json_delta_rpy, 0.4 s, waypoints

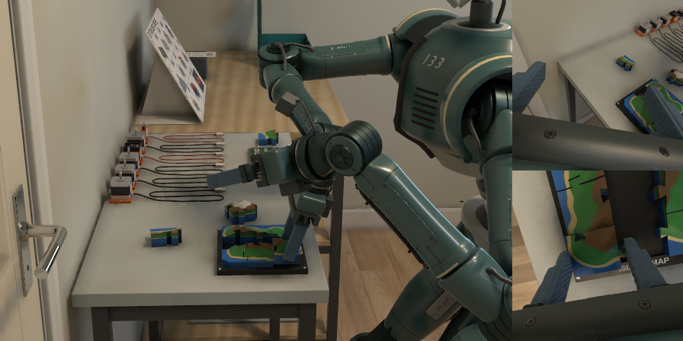R 360 65 39, 31 0 -95, 0 -100 0, 57. L 448 237 246, 70 -60 -40, -68 -73 -10, 110. Base. Camera 477 1352 673, -4 -93 -35, -100 4 0

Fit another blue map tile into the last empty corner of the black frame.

{"right": {"position": {"x": 0.1, "y": -0.4, "z": -9.9}, "grip": 0.43}, "left": {"position": {"x": -0.1, "y": -0.1, "z": 0.2}}}
